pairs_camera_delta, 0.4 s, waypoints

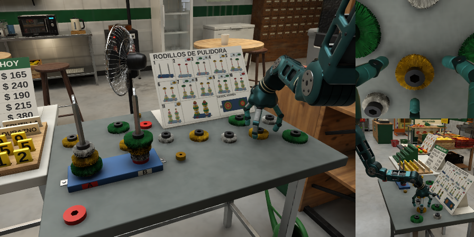R 294 34 907, 2 91 42, 51 36 -78, 97, tips 0 -56 153, 50 29 153, -49 28 153. Base. Camera 452, -2 -91 -42

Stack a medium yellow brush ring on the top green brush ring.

position x=+0 y=+13 z=+6 rotation rx=+0.1 ry=+0.0 rz=+0.0 grip=-34 thumb thumb_x=+0 thumb_y=+19 thumb_z=+0 index index_x=-16 index_y=-9 index_z=+0 middle middle_x=+17 middle_y=-10 middle_z=+0 | base forward=+0 left=+0 turn_left=+0.0
